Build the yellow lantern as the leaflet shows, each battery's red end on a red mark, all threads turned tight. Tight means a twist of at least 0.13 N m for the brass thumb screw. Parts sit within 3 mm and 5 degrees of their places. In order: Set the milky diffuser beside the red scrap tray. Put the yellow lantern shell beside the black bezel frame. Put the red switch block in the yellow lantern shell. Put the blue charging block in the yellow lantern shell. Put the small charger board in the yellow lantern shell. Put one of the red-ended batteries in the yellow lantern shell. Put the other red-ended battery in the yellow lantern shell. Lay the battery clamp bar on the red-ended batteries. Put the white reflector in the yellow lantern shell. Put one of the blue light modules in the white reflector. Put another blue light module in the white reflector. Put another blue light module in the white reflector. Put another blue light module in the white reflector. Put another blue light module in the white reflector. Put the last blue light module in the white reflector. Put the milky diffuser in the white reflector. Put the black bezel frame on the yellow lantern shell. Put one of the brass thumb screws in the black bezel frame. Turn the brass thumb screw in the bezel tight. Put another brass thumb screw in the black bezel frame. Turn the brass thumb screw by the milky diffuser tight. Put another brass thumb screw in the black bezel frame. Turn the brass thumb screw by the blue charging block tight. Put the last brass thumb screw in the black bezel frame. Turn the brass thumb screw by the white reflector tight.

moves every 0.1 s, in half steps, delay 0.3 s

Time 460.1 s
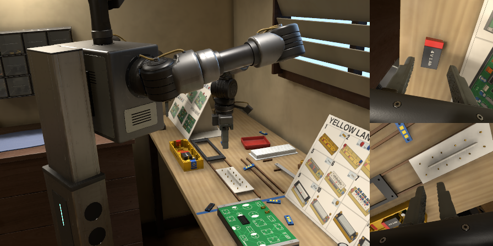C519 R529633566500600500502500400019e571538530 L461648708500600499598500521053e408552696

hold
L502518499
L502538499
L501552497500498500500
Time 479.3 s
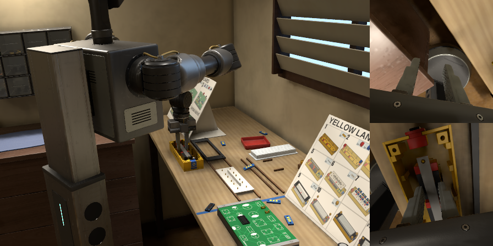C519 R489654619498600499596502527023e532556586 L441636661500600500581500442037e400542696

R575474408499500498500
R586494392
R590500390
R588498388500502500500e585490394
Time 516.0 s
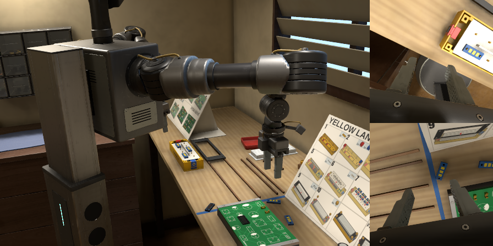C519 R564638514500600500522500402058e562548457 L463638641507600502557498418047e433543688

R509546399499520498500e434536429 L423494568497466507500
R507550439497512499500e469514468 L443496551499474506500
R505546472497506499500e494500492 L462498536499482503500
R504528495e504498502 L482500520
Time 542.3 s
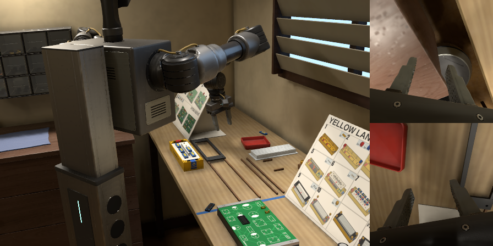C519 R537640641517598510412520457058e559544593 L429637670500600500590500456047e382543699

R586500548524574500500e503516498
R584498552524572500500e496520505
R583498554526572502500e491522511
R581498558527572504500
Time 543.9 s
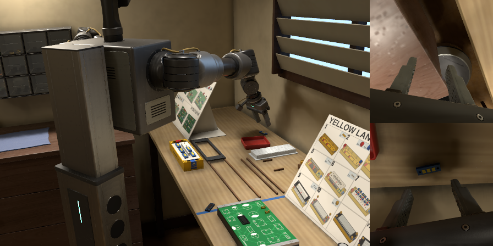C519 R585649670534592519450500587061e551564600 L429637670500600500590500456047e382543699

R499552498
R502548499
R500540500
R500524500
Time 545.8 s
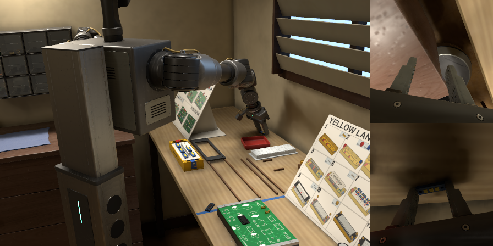C519 R585660670534592519451500587043e546573602 L429637670500600500590500456047e382543699

R500474500
R500446500
R498416497500496500500
R487408492497490502500
R468420481488474503500
R445440472479454505500
R426470463473438506500
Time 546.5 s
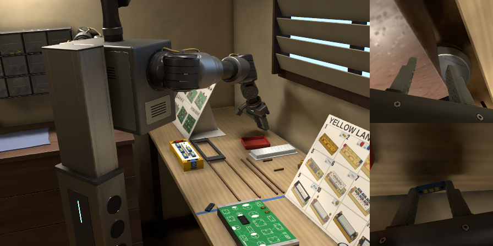C519 R585652670534592519450500587043e551567600 L429637670500600500590500456047e382543699

R417486460471430508500
R413500458472426509500
R413502458475424510500e511474488
R413504458478424510500
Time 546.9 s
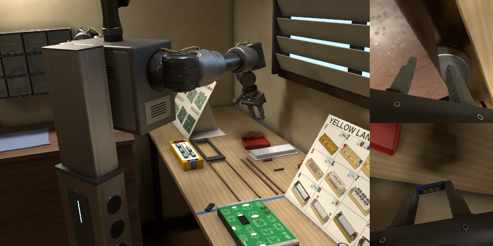C519 R574640664526595517426508567043e558556595 L429637670500600500590500456047e382543699

R413502455481422511500
R411502455482422512500
R412500456485422513500
R410502457486422515500
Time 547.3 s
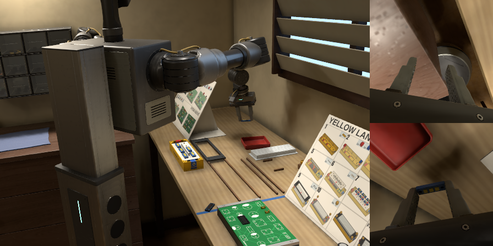C519 R558640657514598512404511524043e561551592 L429637670500600500590500456047e382543699

R413502458489422515500
R413502458491422516500e503490498
R413500458495422518500e503488498
R413500458498422518500
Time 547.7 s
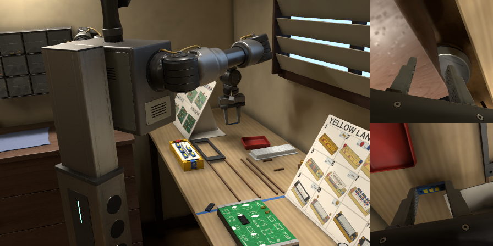C519 R544640650503600507402505480043e562550591 L429637670500600500590500456047e382543699

R413500458499424520500
R413502458502424521500
R416500458505426521500
R415498457507424522500
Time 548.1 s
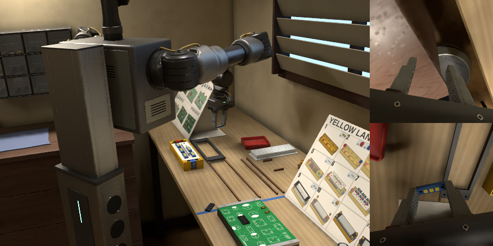C519 R526640641489599501429493430043e562548591 L429636670500600500590500456047e383542699

R415498457509426523500
R413498458511426524500e495504506
R414500459514428524500
R425514464515436521500
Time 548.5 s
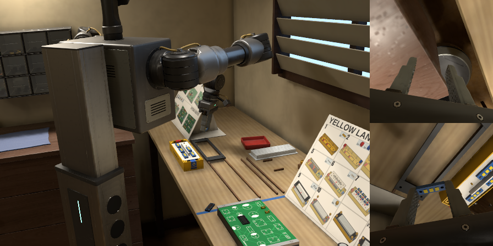C519 R510640633477597496472489405043e562550591 L429637670500600500590500456047e383542699

R439526471514448520500
R463540482507468514500
R484538491
R496528498501496502500
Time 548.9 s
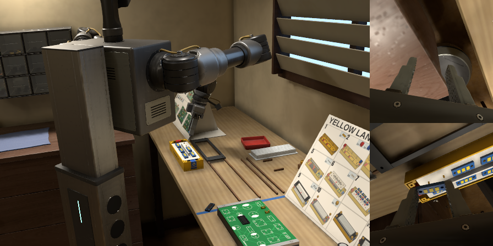C519 R495641626466593491517497401043e560553593 L429636670500600500590500456047e382543699

hold
hold
hold
hold
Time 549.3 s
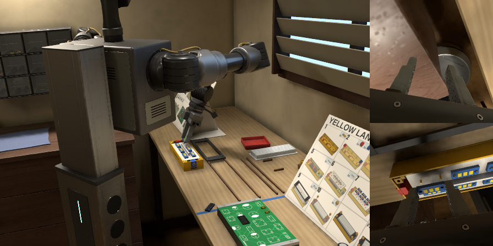C519 R491647624462592489527500404043e560558593 L429637670500600500590500456047e382543699

hold
R502504499500502500500
R502506499
R502508499
R500508500
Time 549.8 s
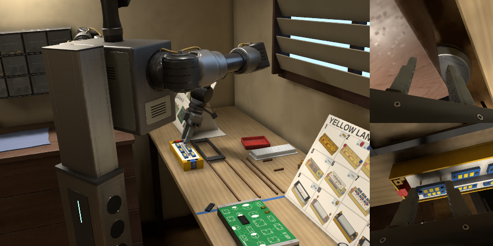C519 R492648624462592490527500404043e560558593 L429637670500600500590500456047e382543699

hold
R499506498
hold
hold
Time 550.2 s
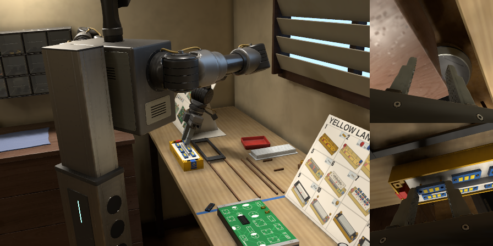C519 R492649624462592490526500404043e560559593 L429637670500600500590500456047e382543699

R500500500
R500504500
R500508500
R500510500
R500510500
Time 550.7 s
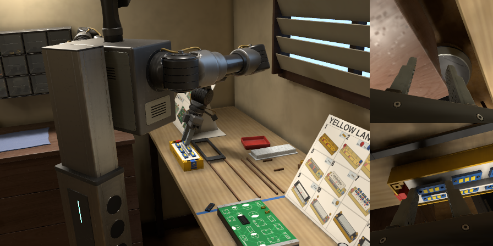C519 R492650624462592490526500404043e560559593 L429637670500600500590500456047e382543699

R500508500
hold
R500500500
hold
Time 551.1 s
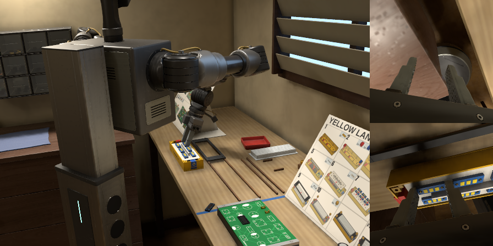C519 R492651624462592490526500404043e559561593 L429636670500600500590500456047e382543699

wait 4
R500500500500500500510
R500500500500500500504
hold
hold
hold
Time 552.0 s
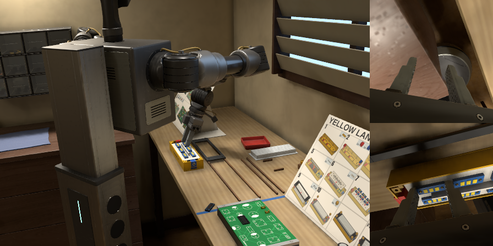C519 R492651624462592490526500404043e559561593 L429637670500600500590500456047e382543699

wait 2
R502472499500498500500
R506446498503494501503
R525434495513474498500
R547446487521450495505
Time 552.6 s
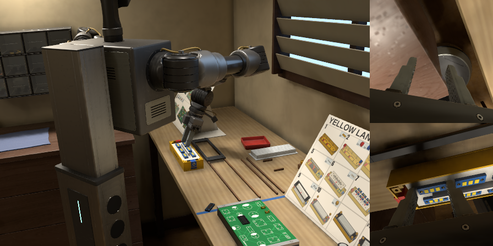C519 R492650624462592490527500404047e559560593 L429637670500600500590500456047e382543699

R564466483528428495500
R575486482530418494504
R579500480530414494500e521458471
R580500482529414492503
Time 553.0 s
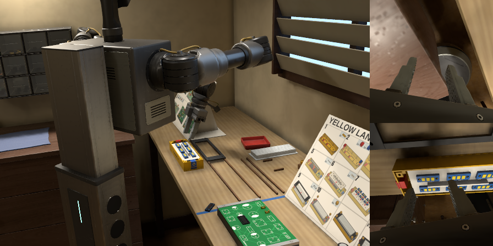C519 R499640623467594491551510415052e563549590 L429637670500600500590500456047e382543699

R577500481528412491500
R577500481525412490503
R577502481525412490500
R580500482522412490503
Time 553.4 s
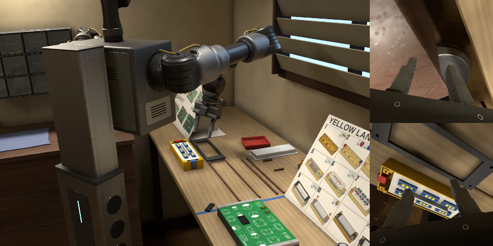C519 R513640619475597493589520458059e567542584 L429637670500600500590500456047e382543699

R580502479519410489500e516468470
R580500482516410489503
R578500483514408488500
R578500483513410487503e523496463
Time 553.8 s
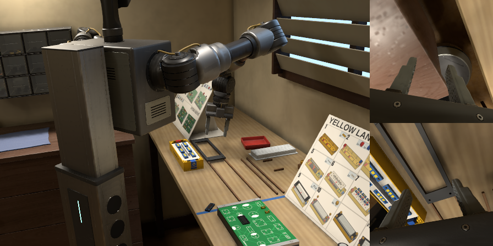C519 R526640616484599496598517508065e570538579 L429637670500600500590500456047e382543698

R580500482511408488500e527506457
R579500480508410487504e530512452
R579500480507410485500e522504461
R577502481504410485500e523514460
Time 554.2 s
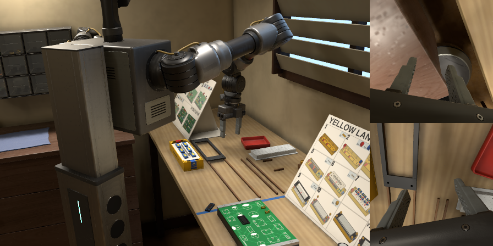C519 R541640613493600498578507562071e573534574 L429637670500600500590500456047e382543699

R575504482501410484500e526518456
R575508482499412484505e526526456
R571516483499420484500
R563526486498430487500
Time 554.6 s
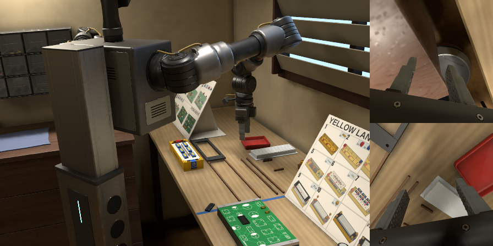C519 R557640609503600501524498597075e579537563 L429637670500600500590500456047e382543699

R541534489498452489500
R521536495498472494500
R506526498
hold
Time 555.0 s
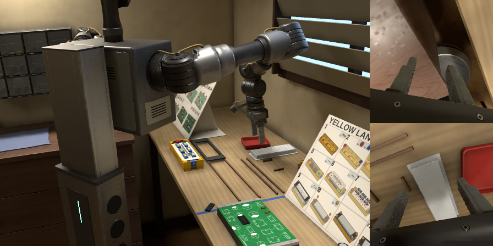C519 R569644606511599503478499598080e582541558 L429636670500600500590500456047e382543699

hold
hold
R497518499
R498536501
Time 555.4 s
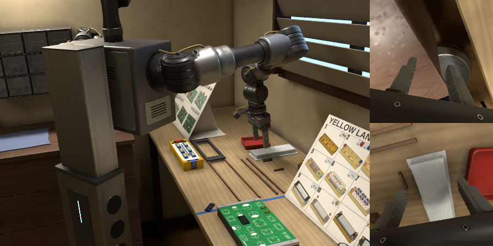C519 R570648606512599503474500596080e582543559 L429637670500600500590500456047e382543699

R499550498
R500548500
R502540499
R500526500
R500512500
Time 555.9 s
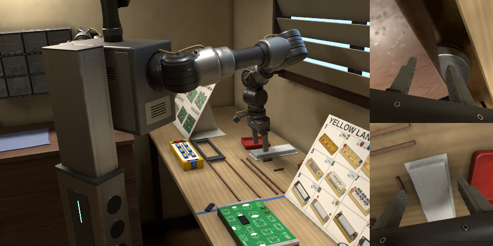C519 R569653606512599503474500597080e582547560 L429637670500600500590500456047e382543699

hold
hold
hold
R500500500500500500460
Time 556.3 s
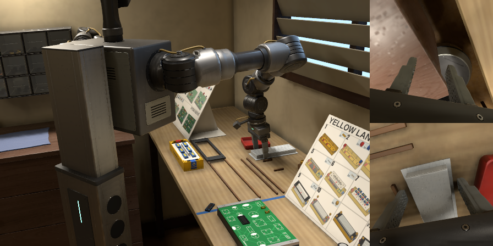C519 R570659606512599503474500597080e582551561 L429637670500600500590500456047e382543699

R500500500500500500460
R500500500500500500460
hold
R500500500500500500460
R500500500500500500490
R500500500500500500490
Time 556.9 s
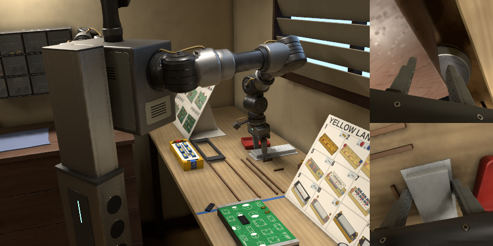C519 R570659606512599503474500597057e582551561 L429637670500600500590500456047e382543699

R499500498500500500490
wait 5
R502474499
R500446500
R492416503500504500500
R477408506499512503500
R447424512499528503500e483446524
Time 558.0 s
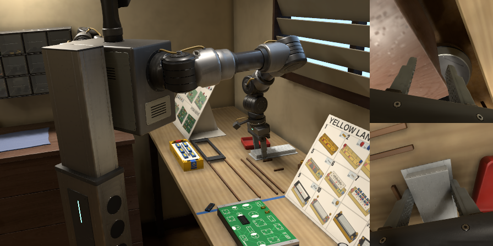C519 R570657606512599503474500597057e582548560 L430637670500600500590500456047e382543699

R419450517499544503500
R398478521499554503500
R390490524501560504500
R386498525501562504500
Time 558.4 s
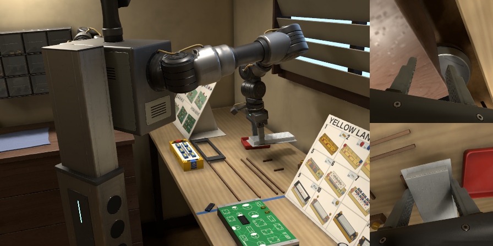C519 R564642607511599502485499599057e580539563 L429636670500600500590500456047e382543699

R387500522499562503500
R385500523499562503500
R385498523498564501500e436508583
R385498523498564501500e432506581
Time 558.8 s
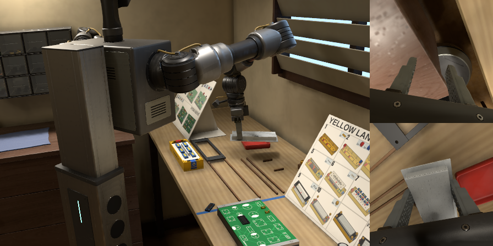C519 R546640611509600499518499598057e575539573 L429637670500600500590500456047e382543699

R388498524498562501500e427504577
R388498524498562501500e422492573
R387500522497562499500e413494572
R388498521496562498500e412502565
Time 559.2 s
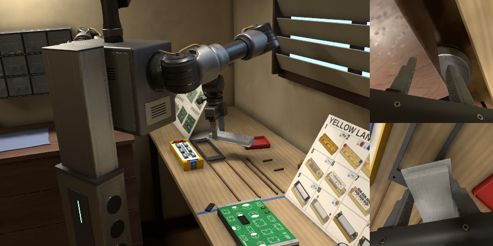C519 R522640616507600494560500580057e560541592 L429637670500600500590500456047e382543699

R389500523498562497500e420516557
R403514521498554497500e429528549
R424530516499542498500e441536538
R452540508500526500500
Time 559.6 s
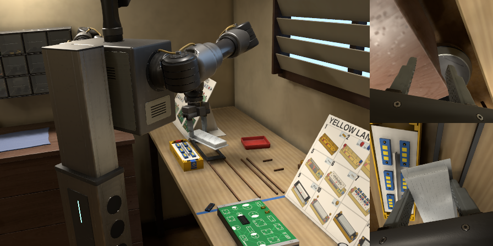C519 R501639620505599490587501550057e544541605 L429637670500600500590500456047e382543699

R481538504500512500500
R497526499
R502512499
hold
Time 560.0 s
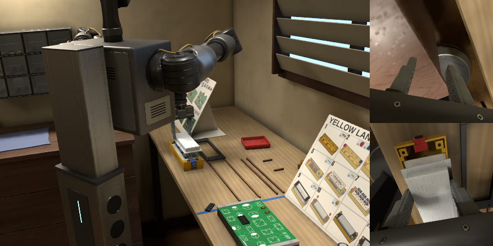C519 R488644623503599489596500528057e536547610 L429636670500600500590500456047e382543699

hold
hold
R501500502
R501502502498500501500
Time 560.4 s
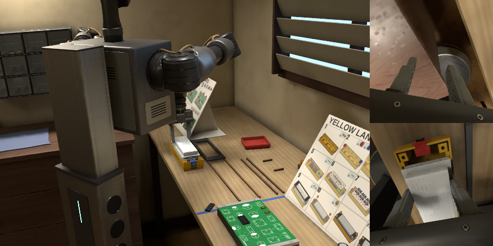C519 R488647623503599488596500527057e535550610 L429637670500600500590500456047e382543699

R501506502
R502506499
R502506499
R500506500
R500506500
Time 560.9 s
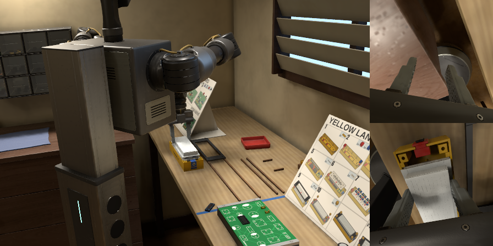C519 R488648623503599488596501527057e535550610 L429637670500600500590500456047e382543699

hold
R500502500
hold
R499504498
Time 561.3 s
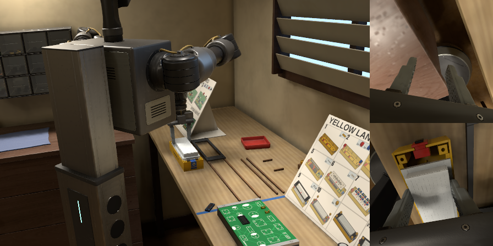C519 R488649623503599488596501527057e535551610 L429637670500600500590500456047e382543699

R499508498
R499510498
R500498500
R500498500
hold
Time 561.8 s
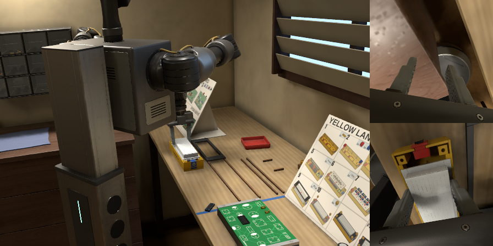C519 R488649623503599489596500527057e535551610 L429636670500600500590500456047e382543699

hold
hold
hold
hold
R501498497
